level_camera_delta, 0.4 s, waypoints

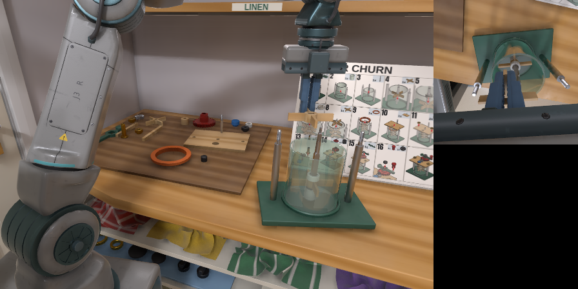R 184 179 568, 0 100 -1, 100 0 -6, 4. Base. Camera 390, 0 42 91, 100 0 0

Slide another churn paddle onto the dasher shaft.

R516505493501501499496 B500500500
